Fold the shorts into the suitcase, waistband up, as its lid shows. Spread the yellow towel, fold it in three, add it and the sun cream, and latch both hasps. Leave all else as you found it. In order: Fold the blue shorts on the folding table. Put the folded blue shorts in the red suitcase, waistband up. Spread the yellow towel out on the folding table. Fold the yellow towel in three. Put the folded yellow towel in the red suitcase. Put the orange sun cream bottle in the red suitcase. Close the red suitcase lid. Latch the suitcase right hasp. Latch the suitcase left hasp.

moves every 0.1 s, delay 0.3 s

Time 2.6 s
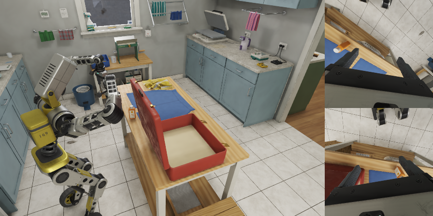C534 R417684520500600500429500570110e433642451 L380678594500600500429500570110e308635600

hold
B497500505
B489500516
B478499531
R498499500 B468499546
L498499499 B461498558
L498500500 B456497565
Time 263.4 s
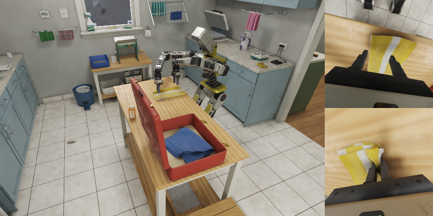C534 R484738674501595469464529588012e503675759 L528725695501599484537484409062e564649645

hold
hold
L497509498500500500504
L495518497501500500500
L495523497
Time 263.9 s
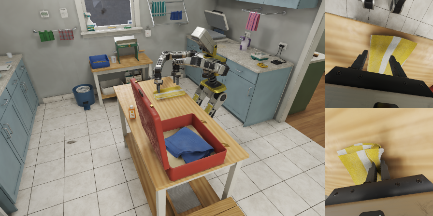C534 R484738674501595469464529588012e503675759 L528725695501599484537485408062e564649645

L496523497
L497521498e496508504
L499517500
L500511500
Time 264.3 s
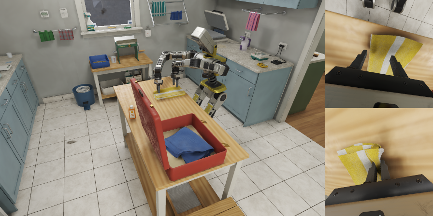C534 R484738674501595469464529588012e503675759 L527733694501599485537485408066e562654645

L500506500500500500491
L500503498499500500500
L501502496498500499483
L502502495498500499500
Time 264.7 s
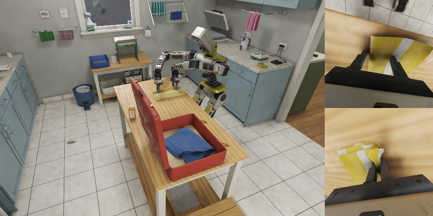C534 R484738674501595469464529588012e503675759 L526739693501599485537485408066e561656646

L502501495498500499491
L502501494497500498500
L501501495496500498490
L501501495495500498500
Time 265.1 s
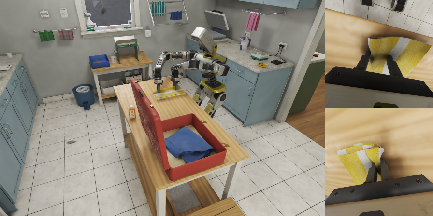C534 R484738674501595469464529588012e503675759 L527739692502598482537483409039e561656646

L501501495496500499493
L502501495496500499500
L501501496497500499490
L501501497498500499500
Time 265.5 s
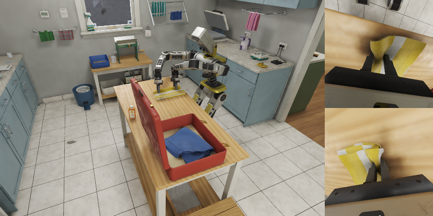C534 R484738674501595469464529588012e503675759 L527739690504597476537476410022e561656648

L501501498499500499492
L500501498499500499492
L500502499500500499494
L501502499500500500494
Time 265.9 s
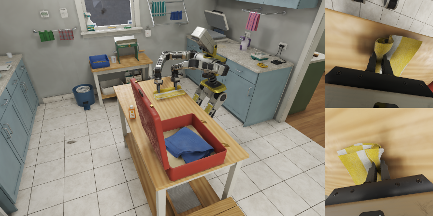C534 R484738674501595469464529588012e503675759 L528739689505596472536472411012e560655649

L501501499500500500494
hold
hold
R500500500 L500498499
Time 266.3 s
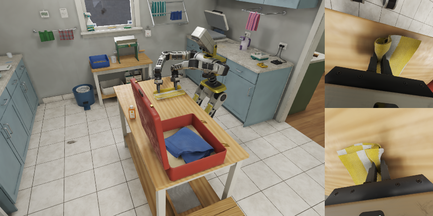C534 R484738674501595469464529588012e503675759 L528739689506596472536472411011e560655649

R500497499 L501495499
R500494499502500501500 L501492498501500500500
R500491499 L501489498
R501489498 L501488498501500500500
R501487497501500500500 L501487497501500501500
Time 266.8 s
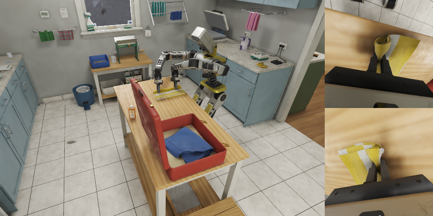C534 R485737673501595470464529589011e503674759 L528737688506596472536472411011e561654648

R501485496502500501500e501488493 L502486496
R502484495502500501500 L502485496501500500500
R503483494502500501500 L502483495502500500500
R503482493502500501500 L503482492503500501500e509487488
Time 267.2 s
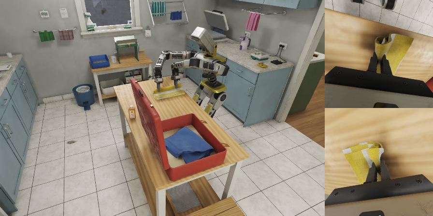C534 R485732672501596471464527589011e503671757 L528732687505596473536474411011e563651646

R504481491503500501500 L504481490503500501500
R504479489503500501500 L505480489502499501500
R504479488502500501500 L505479489502499500500
R504478489 L505478488501500500500
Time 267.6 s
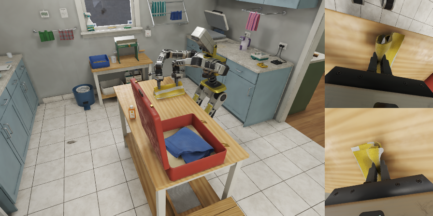C534 R486724669499597474463524590011e504666753 L530724684504597476536477410011e567646640

R504477489501501500500 L504477486500502500500
R504476487500502500500 L505476484499503500500
R502476488499504500500e506486489 L504476483499504499500
R501476490499505500500 L503477483498505499500e514488491
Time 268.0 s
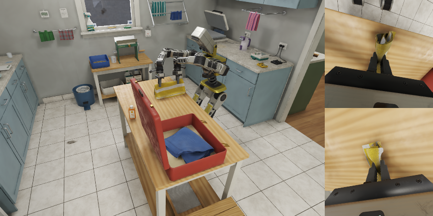C534 R488714664499597476463522591011e505662747 L532714679503598478537479409011e572641634

R499479494498506500500 L502479485498506499500
R498482498497508499500 L501481487497507499500
R496484502497510498500 L499484488496509499500
R495485504496511498500 L499485487496510498500
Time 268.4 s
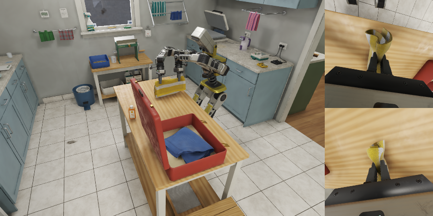C534 R489704659497597475469523592011e508657743 L533704671502597476530477408011e578636630

R496486506495512498500 L499486486495512498500
R496487507494514498500 L498487485494514498500
R495487509494516499500 L496488484493516499500
R496488510493516499500 L495488484492516499500
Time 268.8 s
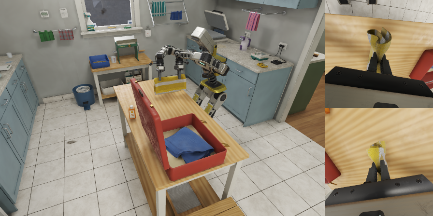C534 R487697660496595470483529594011e507654747 L533697666501596471517471406010e581634628

R498489510493516498500e500493521 L495489484492517499500
R498489510493516499500e501492520 L494489484493517500500e509494496
R499490509493516500500e501494520 L493490484493516500500
R499490509493516500500e502493519 L492490485493516501500
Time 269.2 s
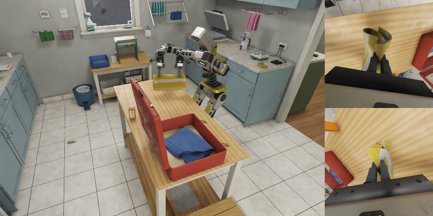C534 R486691664490592462505539592011e507652756 L531691659494592461495461408010e583633627

R499491510494516500500e502494516 L492491486493516501500
R500491509494515500500e502495514 L492491487494515501500
R501491508495514501500 L491491488494514502500
R501491507495513501500 L491491489495513502500
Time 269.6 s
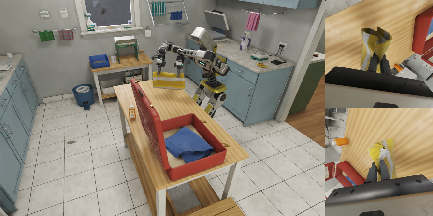C534 R485687668480587456527548583011e507649764 L528687652483588455473452416010e587631624

R502491507495513502500 L491491489495513502500
R502492507495513502500 L490492490495513502500
R502493506495513502500 L490492490495513502500
R502493506496512502500 L490493491496513503500
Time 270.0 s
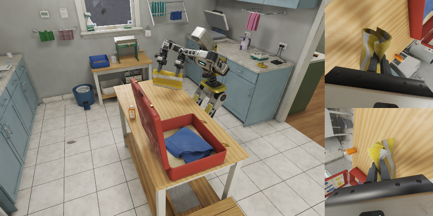C534 R486683672469583454542555572011e509647769 L524683647471584453458445428010e591631621

R503493506496512502500 L490493491496512503500
R503494505496512502500 L491494492496511503500
R503494505496511502500e505491500 L491494493497511503500
R504494504497510502500e505490499 L490495493497511502500
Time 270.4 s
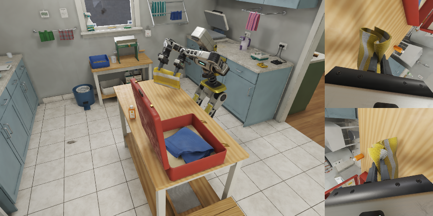C534 R487679675458579456552561560010e510644771 L520679642459579455448439440010e594632617

R504494503497510502500 L491495494497510502500
R503496503497510502500 L491495494497510503500
R503496503498509502500 L492496495498509503500
R503496503498508502500 L492496495498508502500
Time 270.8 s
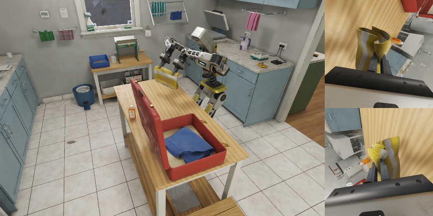C534 R488677676449576459557566549010e512641771 L516677640450576458442435451010e597633614

R502496502498507502500 L493497496498508502500e506501496
R502497502498507502500 L494497497498507502500
L496498498498504502500
hold
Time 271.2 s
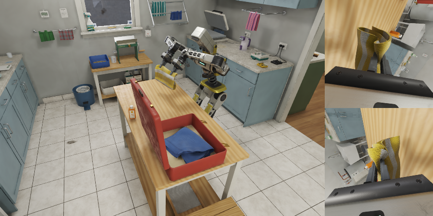C534 R490675678441572464561569538010e513638769 L512675637441572464439431462010e600635611

hold
hold
hold
hold
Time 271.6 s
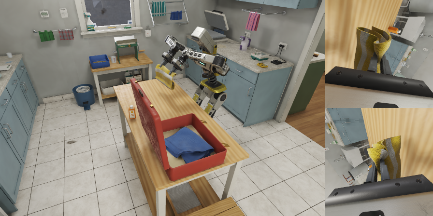C534 R490674678438571466562571535010e513637768 L510675637438571466438429466010e600635610

hold
hold
hold
hold
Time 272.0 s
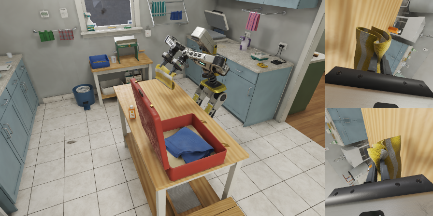C534 R490675678438571466562570535010e513637768 L510675637438571466438429466010e600635610

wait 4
B500500501
B499500506
B499500513
B498500521
L501500499 B497500528
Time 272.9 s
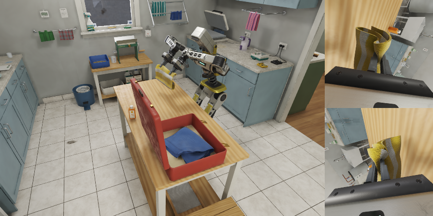C534 R491675677439571465562570535010e513637767 L511675636438571465438429465010e601635610

R501500500 B497500534
L501499499 B496500540
R500500499 L500499499500500500500 B495500547
B495500553
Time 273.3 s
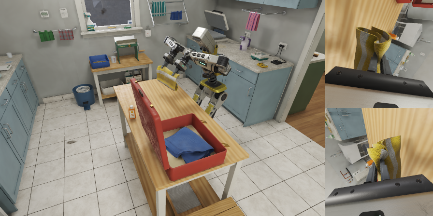C534 R496675668442571461559570540010e510637759 L519675628441571460441429460010e611635610

R501499500 L501500499 B495499559
B494499563
B493500567
R501499500 B493500572
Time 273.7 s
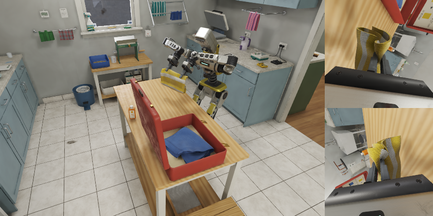C534 R507675650449571452552570548010e507637743 L537674615449571452448429452010e631635612

B493499575
B493499578
B492500580
B492500581
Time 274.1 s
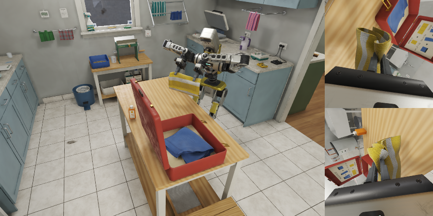C534 R528674630460571442540570558010e508637721 L565675602460571442460429442010e657635620

R501500500 L501499500500498501500 B492499582
B492499582
L500500500 B492499582
L501500500 B492500581
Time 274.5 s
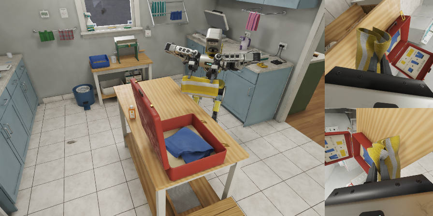C534 R556674613476571434525571566010e514637696 L598675595476571433476429434010e683635635

B493500579
B493499576
B493499574
B493500570
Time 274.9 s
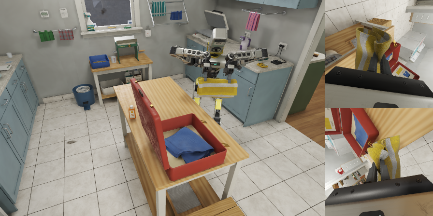C534 R587674604493571430507571570010e526637673 L633675597494570429494429430010e705635657

L500500500 B494500566
B494500561
R499500500 B494499556
B495499551
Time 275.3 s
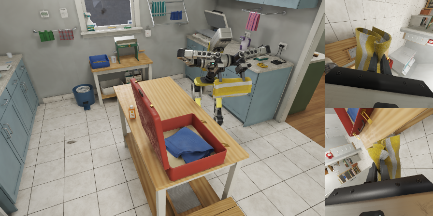C534 R616674602509571430492571570010e540637657 L661675606509570430509429430010e719635680

R499500500 B496500545
B497500539
L500500500 B497500532
R499500500 B497500525
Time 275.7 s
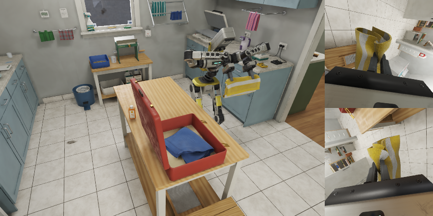C534 R636674605520571432481571568010e553637647 L681675616521570432520429433010e726635698

L499500500 B498500518
R498500500 L499500499500500500500 B499500511
hold
B504500500
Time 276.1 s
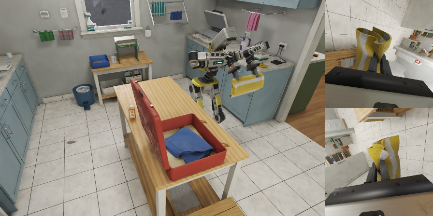C534 R646674608525571434475571566010e560637643 L690675622526570434526429435010e728635708

B510500499
R501500499 B516500500
B522500500
B529500500
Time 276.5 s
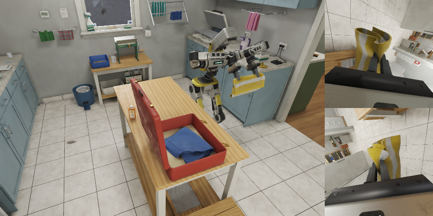C534 R647674607526571434475571566010e561637641 L691674621526570434526429435010e729635707

B535500500
R500501499500499501500 B540500500
B544500500
B549500500
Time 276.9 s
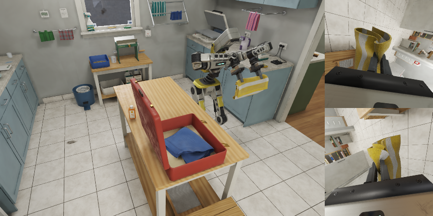C534 R652674595526571434475571566010e565637629 L695674610526570434526429435010e733635695

B554500499
B558500499
B562500500
B565500500
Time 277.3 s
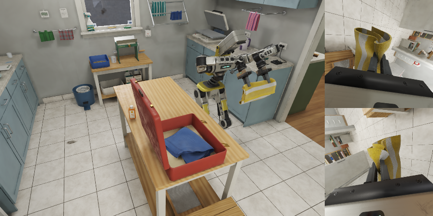C534 R659674575526571434474571566010e573637609 L703674589526570434526429434010e741635675

B567500500
B569500499
B570500499
B571500500
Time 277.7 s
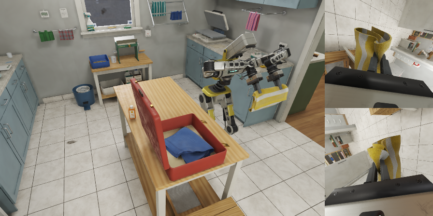C534 R669674548526571434474570566010e583637583 L713675563526570434526429434010e751635648

B572500500
B572500500
B571500499
B569500499
